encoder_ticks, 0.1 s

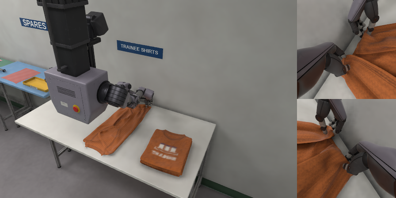R joints 47 -14 31 5 -45 -25, 686 -65 814, -1 0 -100, 87 50 -1, 0, tips 16 44 122, 22 59 125, 5 59 125, -11 54 122, -30 55 109. L joints 47 -13 32 6 -45 -26, 689 76 815, -1 0 -100, -87 50 1, 0, tips 16 -44 121, 22 -59 125, 5 -59 125, -11 -55 122, -30 -56 109. Torso joints 496. Base. Camera -730 -797 1900, 76 38 -53, 46 -89 2
2581,1887,2404,2107,1536,1765,0,16,44,122,22,59,125,5,59,125,-11,54,122,-30,55,109,2583,1897,2407,2117,1532,1755,0,16,-44,121,22,-59,125,5,-59,125,-11,-55,122,-30,-56,109,496,0,0,2048

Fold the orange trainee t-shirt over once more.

2572,1885,2425,2102,1523,1767,0,19,66,111,21,43,119,5,50,121,-12,54,122,-30,55,109,2570,1896,2431,2112,1517,1758,0,19,-64,111,21,-45,119,5,-51,121,-12,-55,122,-30,-56,109,496,0,0,2048
